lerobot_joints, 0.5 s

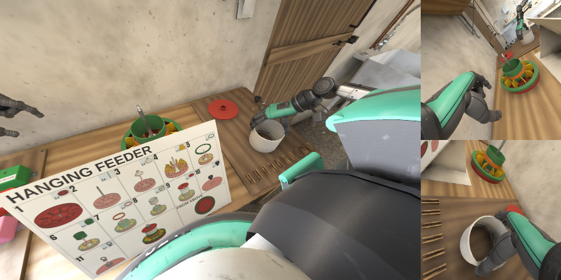R joints 90 120 -105 119 110 -51 -53, 277 -443 94, -6 -4 -100, 76 65 -7, 96, tips 16 -20 119, 21 113 120, 4 113 122, -13 109 121, -28 105 102. L joints 79 55 -68 70 131 -74 -71, 554 233 238, 7 -32 -94, -17 93 -33, 39, tips 15 -10 125, 15 -84 126, 6 -44 75, -10 -40 66, -22 -39 60. Torso joints 320. Base. Head -31 50. Camera 88 -40 518, 50 -33 -80, -52 -85 3
{"right_j1.pos": 90.2, "right_j2.pos": 119.9, "right_j3.pos": -105.3, "right_j4.pos": 119.5, "right_j5.pos": 109.8, "right_j6.pos": -51.0, "right_j7.pos": -53.3, "right_grip.pos": 100, "right_thumb_x.pos": 15.7, "right_thumb_y.pos": -19.8, "right_thumb_z.pos": 119.3, "right_index_x.pos": 20.8, "right_index_y.pos": 113.1, "right_index_z.pos": 119.8, "right_middle_x.pos": 3.8, "right_middle_y.pos": 112.7, "right_middle_z.pos": 122.1, "right_ring_x.pos": -13.0, "right_ring_y.pos": 108.6, "right_ring_z.pos": 121.0, "right_little_x.pos": -28.2, "right_little_y.pos": 104.9, "right_little_z.pos": 101.9, "left_j1.pos": 78.9, "left_j2.pos": 54.6, "left_j3.pos": -68.2, "left_j4.pos": 70.3, "left_j5.pos": 130.7, "left_j6.pos": -74.1, "left_j7.pos": -70.7, "left_grip.pos": 40, "left_thumb_x.pos": 14.7, "left_thumb_y.pos": -9.9, "left_thumb_z.pos": 124.7, "left_index_x.pos": 15.1, "left_index_y.pos": -83.7, "left_index_z.pos": 125.6, "left_middle_x.pos": 5.8, "left_middle_y.pos": -43.7, "left_middle_z.pos": 74.6, "left_ring_x.pos": -10.0, "left_ring_y.pos": -40.1, "left_ring_z.pos": 66.4, "left_little_x.pos": -21.6, "left_little_y.pos": -39.0, "left_little_z.pos": 59.9, "t1.pos": 319.9, "forward.pos": 0.0, "left.pos": 0.0, "turn_left.pos": 0.0, "pan.pos": -31.4, "tilt.pos": 50.3}

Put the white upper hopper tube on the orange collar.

{"right_j1.pos": 93.7, "right_j2.pos": 114.8, "right_j3.pos": -94.6, "right_j4.pos": 122.1, "right_j5.pos": 111.0, "right_j6.pos": -61.3, "right_j7.pos": -45.3, "right_grip.pos": 100, "right_thumb_x.pos": 12.7, "right_thumb_y.pos": -7.7, "right_thumb_z.pos": 122.3, "right_index_x.pos": 20.2, "right_index_y.pos": 103.3, "right_index_z.pos": 123.3, "right_middle_x.pos": 4.1, "right_middle_y.pos": 106.8, "right_middle_z.pos": 123.2, "right_ring_x.pos": -12.3, "right_ring_y.pos": 103.5, "right_ring_z.pos": 122.0, "right_little_x.pos": -28.1, "right_little_y.pos": 105.7, "right_little_z.pos": 101.6, "left_j1.pos": 78.8, "left_j2.pos": 54.4, "left_j3.pos": -68.3, "left_j4.pos": 70.1, "left_j5.pos": 130.7, "left_j6.pos": -74.1, "left_j7.pos": -70.9, "left_grip.pos": 40, "left_thumb_x.pos": 14.8, "left_thumb_y.pos": -9.9, "left_thumb_z.pos": 124.7, "left_index_x.pos": 15.1, "left_index_y.pos": -83.6, "left_index_z.pos": 125.6, "left_middle_x.pos": 5.7, "left_middle_y.pos": -43.6, "left_middle_z.pos": 74.1, "left_ring_x.pos": -9.8, "left_ring_y.pos": -40.3, "left_ring_z.pos": 65.9, "left_little_x.pos": -21.5, "left_little_y.pos": -39.0, "left_little_z.pos": 59.9, "t1.pos": 321.2, "forward.pos": 0.1, "left.pos": 0.1, "turn_left.pos": 0.0, "pan.pos": -31.4, "tilt.pos": 50.3}
